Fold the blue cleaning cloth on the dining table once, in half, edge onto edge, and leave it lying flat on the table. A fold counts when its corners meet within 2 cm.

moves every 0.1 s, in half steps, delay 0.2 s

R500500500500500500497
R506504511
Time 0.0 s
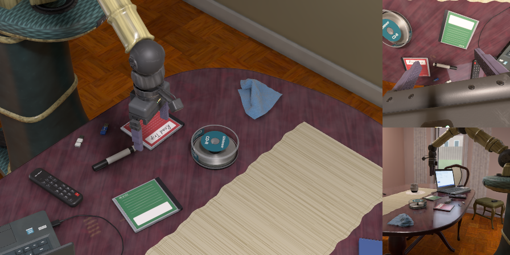C545 R476774524500600501453501412110e434681581

R514510526500498500495
R527516547500494500500
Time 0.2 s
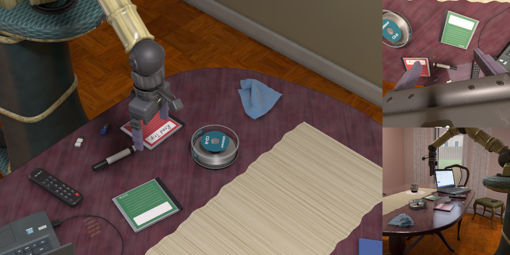C545 R476774525500600501453501412107e434681581

R537522565500494500494
R543526577500494500500
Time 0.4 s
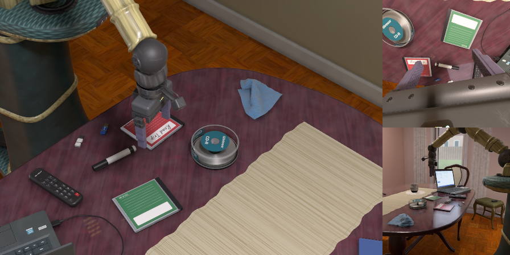C545 R478775528500600501454501411102e435680582

R546530582500492500494
R548530582500492500500
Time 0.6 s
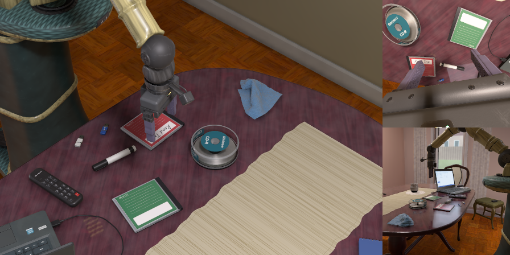C545 R483778536500600501456501410096e437678585

R548530584500492500493
R548532586500492500500
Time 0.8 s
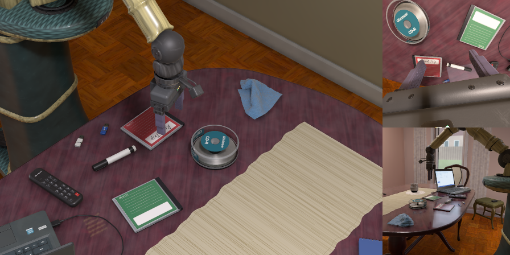C545 R488782545500600501459501409090e441677588

R548532586500492500494
R548532584500492500500
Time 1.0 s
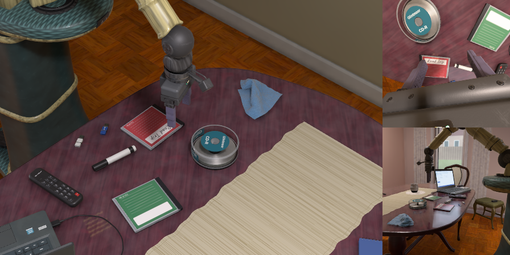C545 R493785554500600500462500408083e445677592

R548532584500492500494
R548532586500492500500
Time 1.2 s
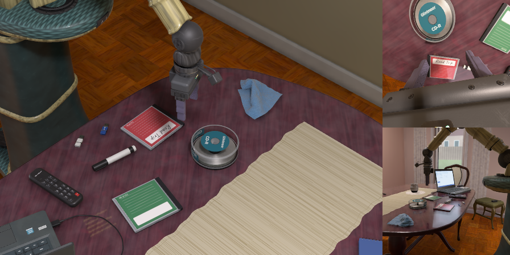C545 R498789564500600500464500407077e450677596

R548530586500492498494
R548530586500490498500
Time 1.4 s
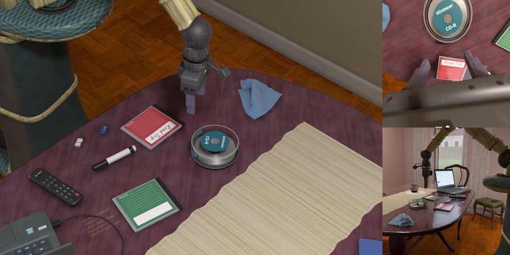C545 R504792573499600500467500405071e454678600

R549532588500490500493
R550532586500492500500
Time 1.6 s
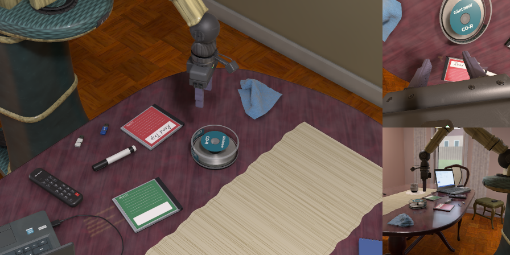C545 R509796582500600500470500404065e459679604

R550532586500492500494
R548532586502492500500
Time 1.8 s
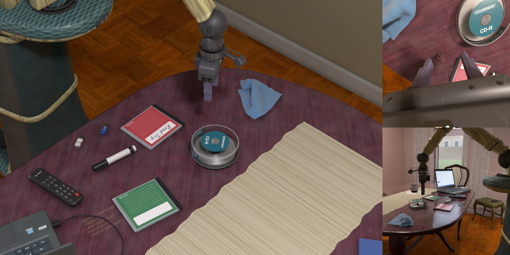C545 R514799592500600500474500403058e464681609

R548532586502492500494
R548532586500492498500
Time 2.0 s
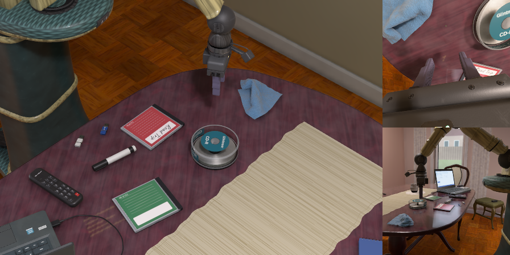C545 R520803601499600500477500403052e470684614

R549532588500492498495
R548528582500492500500
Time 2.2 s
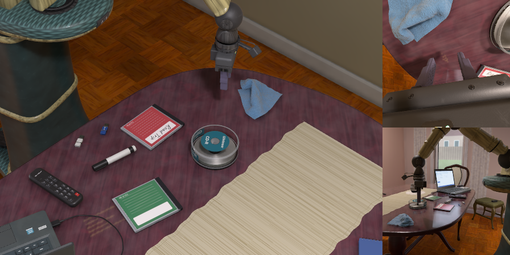C545 R525807611500600500480500402046e474687619

R543528577500492500497
R535524564500494500500
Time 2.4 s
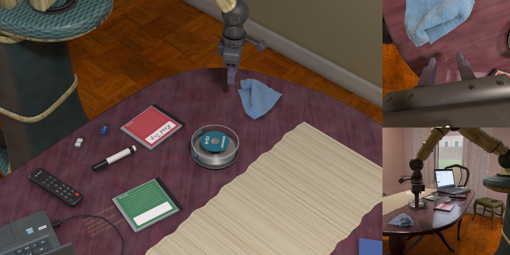C545 R531810620500600500483500401041e479690625

R527516549
R516508528500498498500
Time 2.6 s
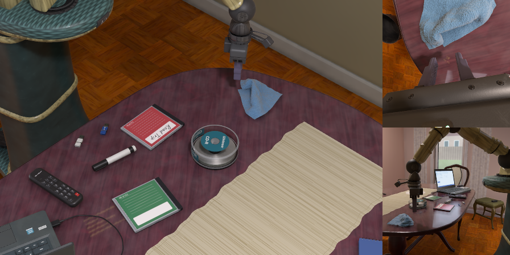C545 R535813628500600500486500401038e482695630

hold
R500500500
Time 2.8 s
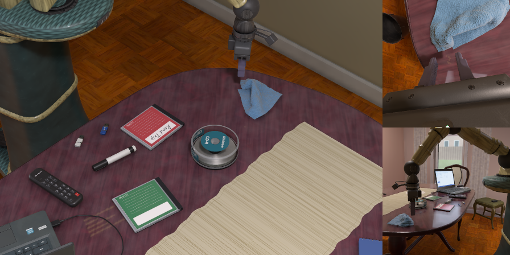C545 R538815633500600500486500401038e485697634

hold
hold
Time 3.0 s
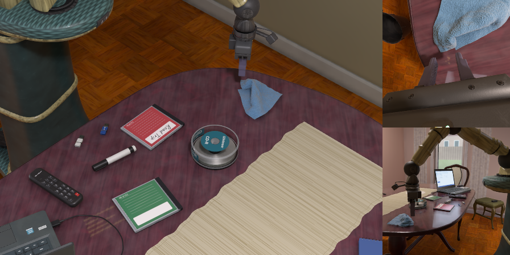C545 R538815634500600500487500401038e485698635

R503508492500496500500
R507520479500490500500
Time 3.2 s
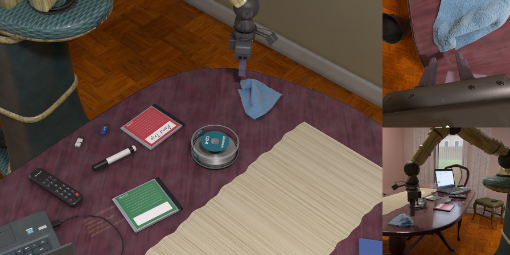C545 R538815633500600500487500401038e485698635

R509536475500488500500
R506552485500492500500
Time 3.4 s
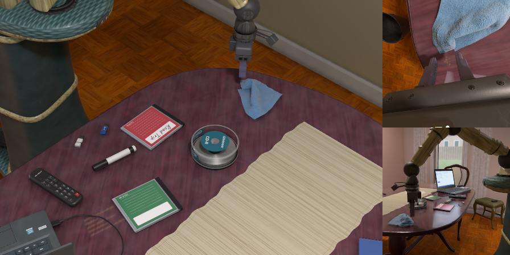C545 R539816632500600500489500401038e485699635

R503554495500496500500
R500544500
